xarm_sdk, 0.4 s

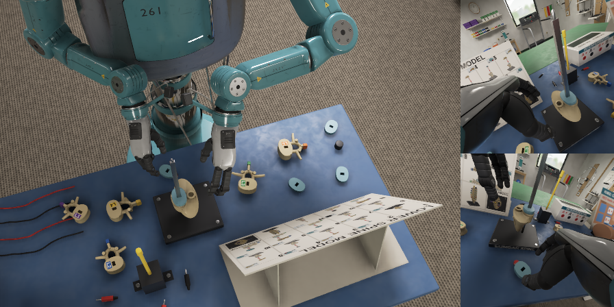R 317 -111 57, 17 30 -94, 87 -49 0, 33, tips 15 14 124, 15 80 125, 6 44 74. L 437 -14 151, 0 -34 -94, -100 4 -1, 72, tips 15 -4 125, 24 -91 125, 6 -91 125. Base. Camera 921 -142 1151, -45 17 -87, 32 95 1
right.set_servo_cartesian([316.8, -111.4, 57.1, 179.9, -20.0, 60.9])
right.set_gripper_position(291)
right.move_thumb(15.0, 13.7, 124.3)
right.move_index(15.1, 79.7, 125.2)
right.move_middle(6.5, 43.5, 74.4)
left.set_servo_cartesian([436.8, -14.1, 150.6, -179.3, -19.9, -92.3])
left.set_gripper_position(638)
left.move_thumb(15.5, -3.9, 124.7)
left.move_index(23.9, -91.4, 125.3)
left.move_middle(6.5, -90.5, 125.3)
base.move(0.0, 0.0, 0.0)

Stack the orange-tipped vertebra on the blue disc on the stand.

right.set_servo_cartesian([316.7, -111.3, 57.2, 179.9, -20.0, 60.9])
right.set_gripper_position(292)
right.move_thumb(15.0, 13.3, 124.4)
right.move_index(15.2, 79.9, 125.2)
right.move_middle(6.6, 43.5, 74.7)
left.set_servo_cartesian([411.5, 72.8, 119.0, -179.6, -20.0, -93.6])
left.set_gripper_position(560)
left.move_thumb(15.4, -10.6, 124.7)
left.move_index(23.8, -87.3, 125.3)
left.move_middle(6.5, -85.3, 125.4)
